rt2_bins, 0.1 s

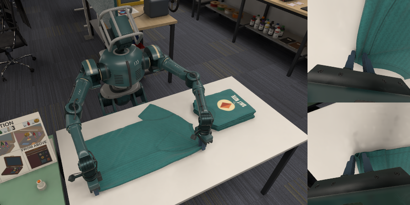R 634 -383 22, 8 0 -100, -100 0 -8, 22. L 636 246 22, 8 0 -100, -100 0 -8, 22. Base. Camera 1258 -352 1084, -68 32 -66, 43 90 -1

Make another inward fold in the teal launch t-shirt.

0 129 128 128 128 127 128 198 129 128 128 128 127 128 197 128 128 128
